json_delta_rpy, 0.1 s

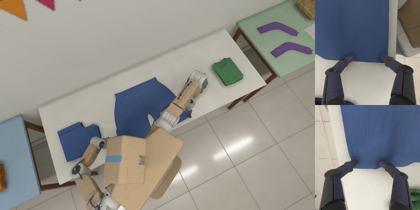R -3 -524 17, 0 0 -100, 88 -48 0, 50, tips 0 -33 145, 0 34 146. L 280 -6 17, -13 -23 -96, -88 48 0, 66, tips 0 42 146, 0 -41 147. Base. Camera -96 -38 1512, 21 -25 -94, -81 -58 -2

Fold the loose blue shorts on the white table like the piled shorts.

{"right": {"position": {"x": -2.7, "y": 2.0, "z": 0.0}, "grip": 0.36}, "left": {"position": {"x": -3.1, "y": 1.7, "z": 0.0}, "rotation": {"roll": 0.2, "pitch": -0.1, "yaw": 0.0}}}
